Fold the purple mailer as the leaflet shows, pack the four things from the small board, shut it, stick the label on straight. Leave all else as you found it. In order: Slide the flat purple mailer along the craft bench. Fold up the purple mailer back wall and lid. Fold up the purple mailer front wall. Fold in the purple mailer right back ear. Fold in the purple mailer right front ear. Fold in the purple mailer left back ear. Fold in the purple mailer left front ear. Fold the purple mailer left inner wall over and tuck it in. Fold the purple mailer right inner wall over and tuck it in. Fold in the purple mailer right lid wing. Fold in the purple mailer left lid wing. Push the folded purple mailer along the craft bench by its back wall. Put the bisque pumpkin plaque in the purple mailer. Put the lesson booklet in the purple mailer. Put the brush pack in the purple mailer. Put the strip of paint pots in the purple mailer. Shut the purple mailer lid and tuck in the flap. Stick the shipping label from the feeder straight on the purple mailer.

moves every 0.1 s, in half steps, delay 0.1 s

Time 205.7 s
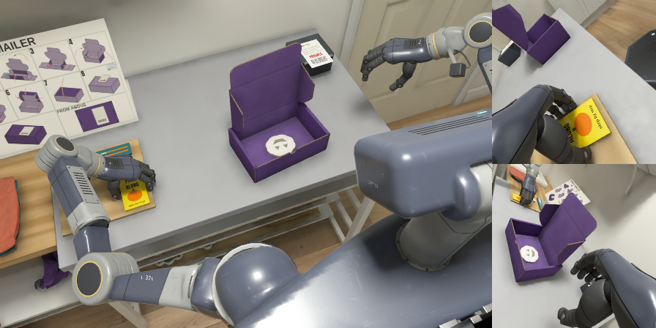C556 R579674431475597507407474528058t515510624i521583625m504583625r488584622l473586609e656677374 L421723381500600500407500464067t515493624i521413625m504409625r487417622l473418611e431679309

Ll499496498
L499492497l499496498
L499478497t500488499i500509500m500505500l499498498
L501444498t500489499i500509500m500505500l499499498
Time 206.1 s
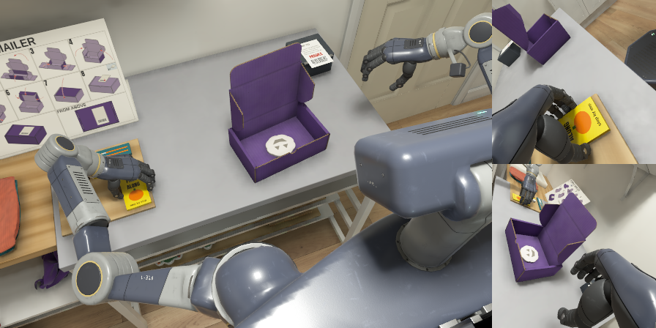C556 R579674431475597507407474528058t515510624i521583625m504583625r488584622l473586609e656677374 L421722381499600500407499464061t516489625i521413625m504412625r487416622l474417611e431678309

L509416499500498500500t500488499i500510500m500504500r500502500l499501498
L533420498500486500500e490480481
L559440497501472498500r500502500
L576464497501462498500m500503499
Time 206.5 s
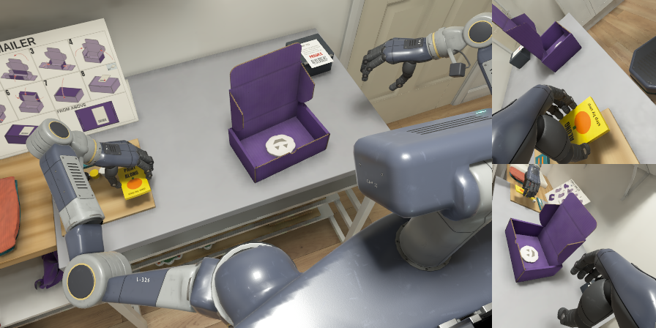C556 R579674431475597507407474527058t515510624i521583625m504583625r488584622l473586609e656677374 L425707381499600500410499457060t515489625i521414626m504413626r487418622l472418609e430674307

L587480497500456500500
L593486498500452500500e509534456
L595486498501452498500e508524462
L595486498501454498500t501488499r500502500e506518472
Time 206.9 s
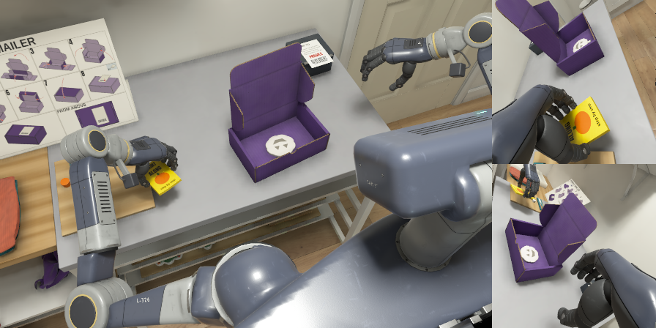C556 R579674431475597507407474527058t515510624i521583625m504583625r488584622l473586609e656677374 L444702381499600500429499429060t515489625i522414626m504413625r487419622l472418609e431681296

L595486498501454498500e504512484
L593486498501454498500
L593486498501454498500
L594486502501452498500
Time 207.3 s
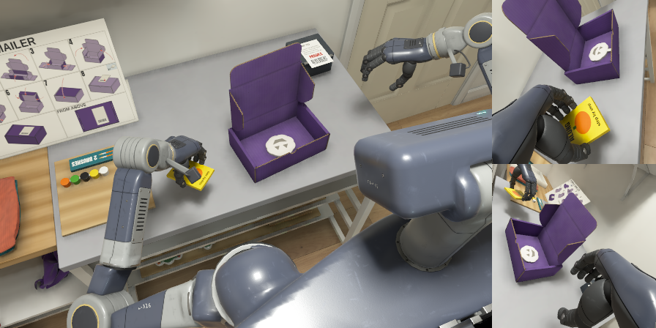C556 R579674431475597507407474528058t515510624i521583625m504583625r488584622l473586609e656677374 L464699381499600500457500410060t515489625i521414626m504413625r487419622l472418609e431683292

L592488506501452498500
L590492516501454498500
L587494525501454498500e506462605
L584498533501452498500
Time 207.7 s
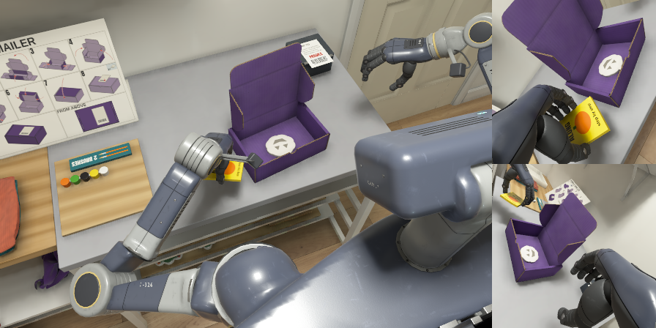C556 R579674430475597507407474528058t515510624i521583625m504583625r488584622l473586609e656677374 L484697383500600500491500400060t515489625i521414626m504413625r487419622l472418609e431680304

L584500539500452500500
L582500543500452500500
L581502545501454498500e578470629
L575504551501456498500e581458611
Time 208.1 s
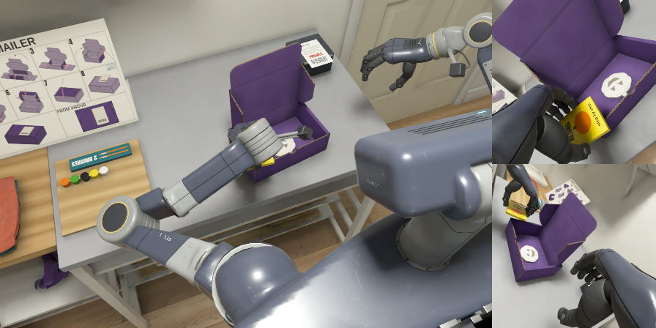C556 R579674431475597507407474528058t515510624i521583625m504583625r488584622l473586609e656677374 L500697391499600500522500403060t515489625i521414626m504413625r487419622l472418609e439672333

L566506558501462498500e575440589
L553506572501478498500e564438566
L538512584e553468544
L526528583e546504531
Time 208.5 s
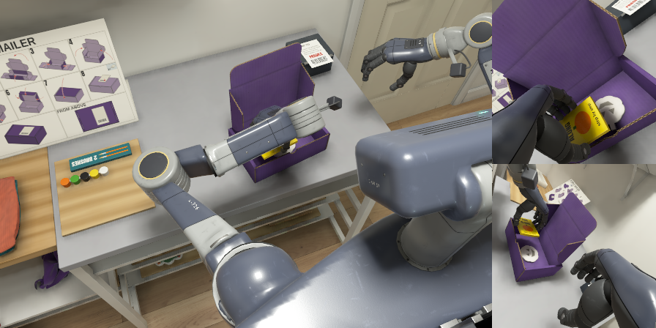C556 R579674431475597507407474528058t515510624i521583625m504583625r488584622l473586609e656677374 L516699407500600500548500412060t515489625i521414626m504413625r487419622l472418609e455661353

L518548574e542518525
L510574545e526544510
L502586516503500499500e510558495
L498568499
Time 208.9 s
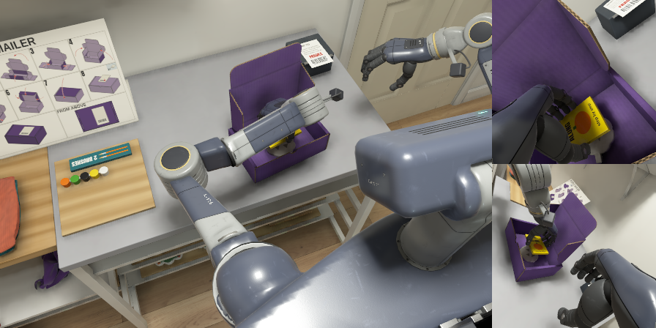C556 R579674431475597507407474528058t515510624i521583625m504583625r488584622l473586609e656677374 L520712421500600499548500412060t515489625i521414626m504413625r487419622l472418609e464664358

L498538495
L498524495
L499520497
L499512497500500500500
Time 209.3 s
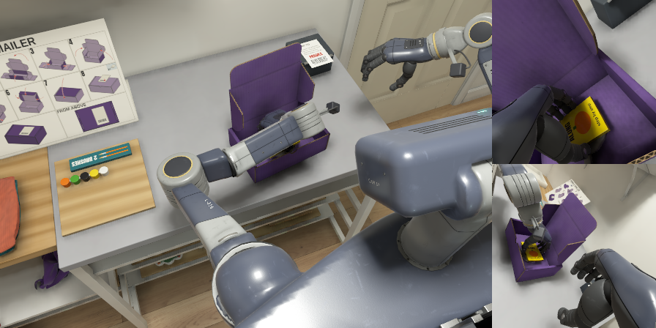C556 R579674431475597507407474527058t515510624i521583625m504583625r488584622l473586609e656677374 L519720420500600500548500412060t515489625i521414626m504413625r487419622l472418609e464671356

hold
hold
Lt501490499i499507499m500502500
Lt500497500i500502500m500501500r500501500
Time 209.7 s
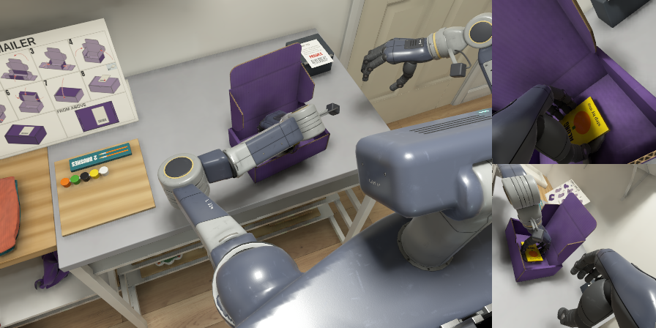C556 R579674431475597507407474528058t515510624i521583625m504583625r488584622l473586609e656677374 L519721421499600501548501412061t515490625i522414626m504413625r487419621l472418609e464672356

Lt500501500i500499500m500499500r500499500l500499500
Lt500502500i500498500m500498500r500497500l500497500
Lt500503500i500497500m500496500r500496500l500496500
Lt500504500i500496500m500495500r500495500
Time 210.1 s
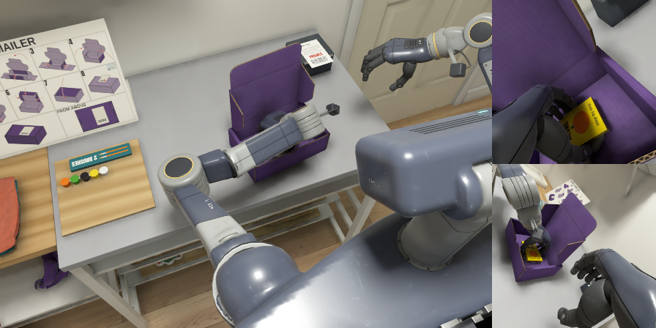C556 R579674431475597507407474528058t515510624i521583625m504583625r488584622l473586609e656677374 L519721421499600500548501412064t515491625i521412625m504412625r487418621l472416609e464672356

Lt500506500i500496500r500490500l500493499
Li500498500m500499500r500490500
Lr501491500l501496500
Lr500498500
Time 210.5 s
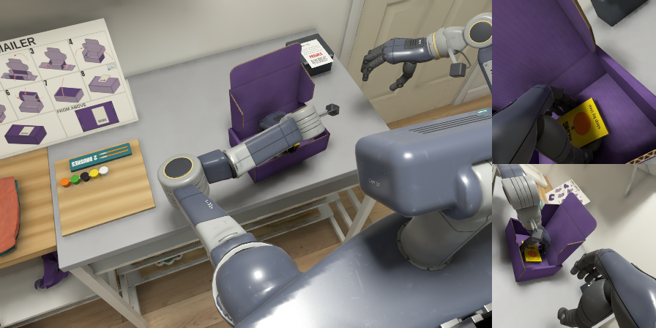C556 R579674431475597507407474528058t515510624i521583625m504583625r488584622l473586609e656677374 L519722420500600500548500412074t515497625i521408625m504408625r487408621l472408608e464672356

L498496499r500502500l500499500
L498486499
L499468497
L500434496e499466508
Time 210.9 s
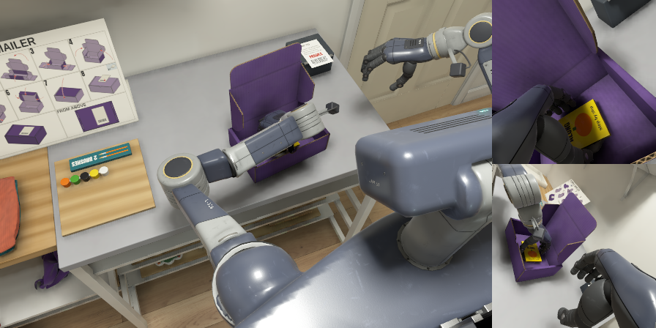C556 R579674431475597507407474528058t515510624i521583625m504583625r488584622l473586609e656677374 L519721421500600500548500412075t515498624i521408625m504408625r487407621l473407608e464672356

L498408489e498450510
L491412462
L483432433
L470458413
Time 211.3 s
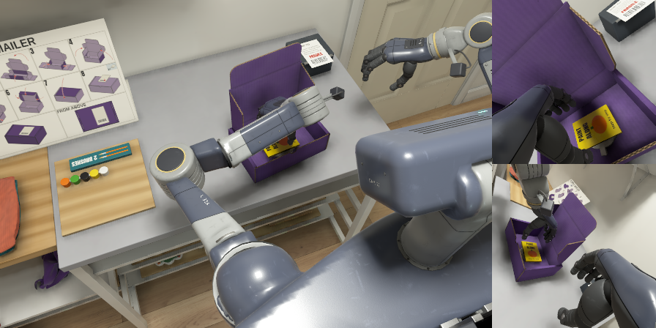C556 R579674431475597507407474528058t515510624i521583625m504583625r488584622l473586609e656677374 L518703415500600501548500412075t515498624i521408625m504408625r487408621l473406608e462664357

L460476405e448490463
L442488411e429474445
L425494422497502501500e424478430
L412496434e422496414
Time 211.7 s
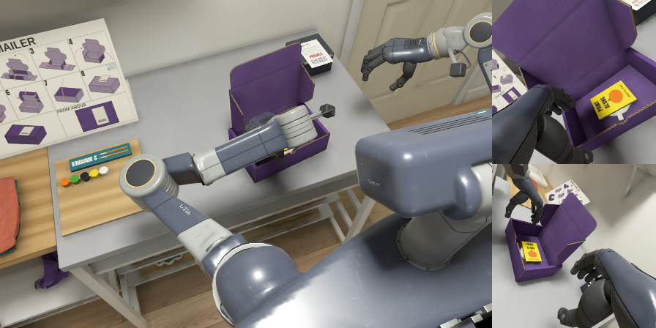C556 R579674431475597507407474527058t515510624i521583625m504583625r488584622l473586609e656677374 L508697397500600501547501412075t515498624i521408625m504408625r487408621l473406608e450660348

L407498442498504499500e426508398
L401498451e433512386
L401498457500504500500e443514377
L397500477e460516383
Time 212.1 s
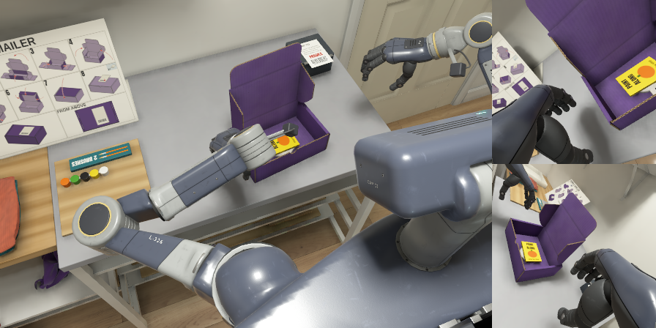C556 R579674431475597507407474527058t515510624i521583625m504583625r488584622l473586609e656677374 L490697386500600500546500411075t515498624i521408625m504408625r487408621l473406608e434661326

L396502498499502502500e476522403
L397506518500502500500e489534425
L397506528500504500500
L397506533
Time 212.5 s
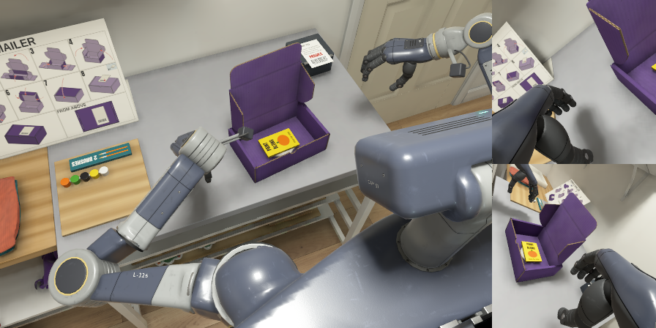C556 R579674431475597507407474528058t515510624i521583625m504583625r488584622l473586609e656677374 L465698386500600500543500410075t515498624i521408625m504408625r487408621l473406608e427666304

L399506534499502502500
L399506534502502501500e499502485
L400506532502504501500
L400506532
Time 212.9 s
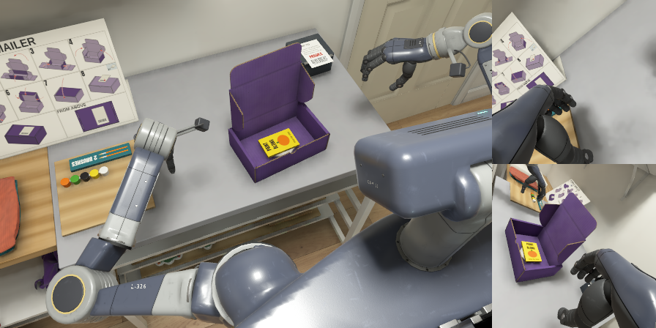C556 R579674431475597507407474528058t515510624i521583625m504583625r488584622l473586609e656677374 L442699394500600500541500409075t515498624i521408625m504408625r487408621l473406608e427668298

L399506534502502501500
L401504534502504501500e501494520
L401504532
L401504532501502503500
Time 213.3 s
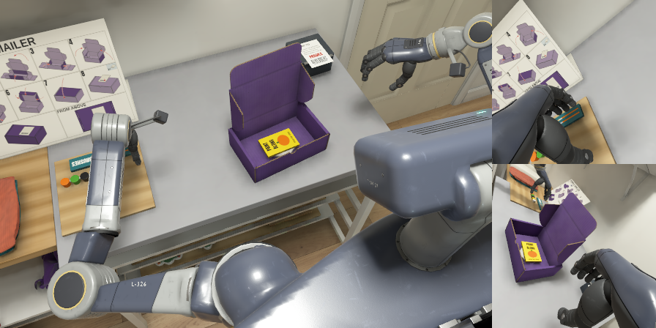C556 R579674431475597507407474527058t515510624i521583625m504583625r488584622l473586609e656677374 L420701402500600500539500408075t515498624i521408625m504408625r487408621l473406608e427668300

L401506534499502502500
L401504534500504500500
L409504531
L443502519
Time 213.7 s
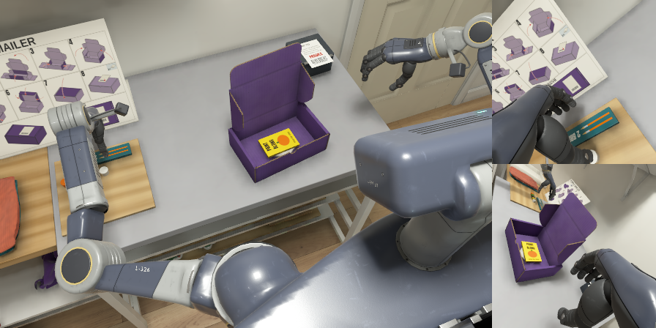C556 R579674431475597507407474528058t515510624i521583625m504583625r488584622l473586609e656677374 L401702408501600499537499407075t515498624i521408625m504408625r487408621l473406608e429667310

hold
L503496499501500503500
hold
L503502499t500496500i500504500m500504500r500505500l500503501
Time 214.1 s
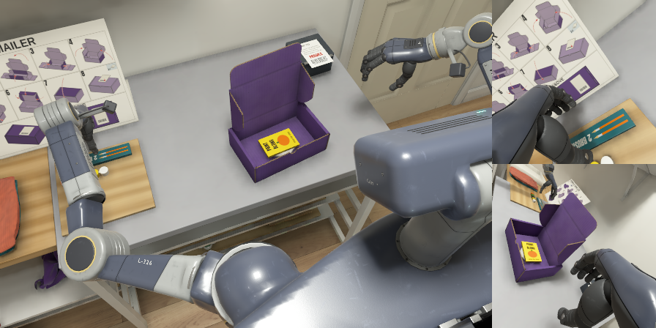C556 R579674430475597507407474527058t515510624i521583625m504583625r488584622l473586609e656677374 L393703411500600500536500407075t515498624i521408625m504408625r487408621l473406608e430665315

L508518501500502500500t500493500i500505500m500507500r500506500l500508502
L514532503t500495500i499502500m500501500l500505501e503514499
L516538502500502500500i500503500m500503500r500503500l500504500e502514494
L515540499500502500500t499496500i500505500m500505500r500505500l500503500
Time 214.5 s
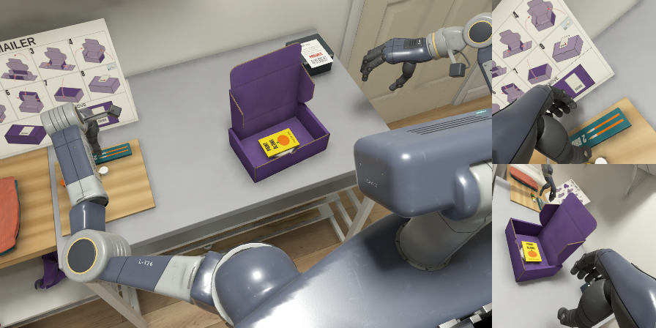C556 R579674431475597507407474528058t515510624i521583625m504583625r488584622l473586609e656677374 L395708411500600500535500407065t516492624i521412625m504412625r487413621l473413609e430667314

L509542499m500505500
L504544500t500496500i500505500m500504500
L503548499t500496500i500502500m500501500
L501548498t500499500m500501500
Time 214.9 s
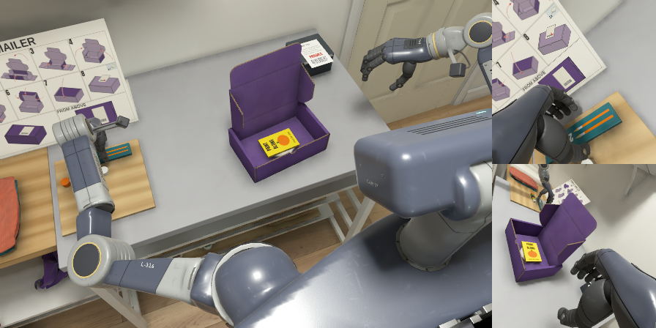C556 R579674431475597507407474527058t515510624i521583625m504583625r488584622l473586609e656677374 L397717412500600500535500406056t515488624i521418625m504418625r487418621l473416609e431672314

L501530498t500496500i500502500m500502500
Lt500501500i500501500m500501500
hold
hold
Lt500496500i500504500m500504500r500504500l500504500
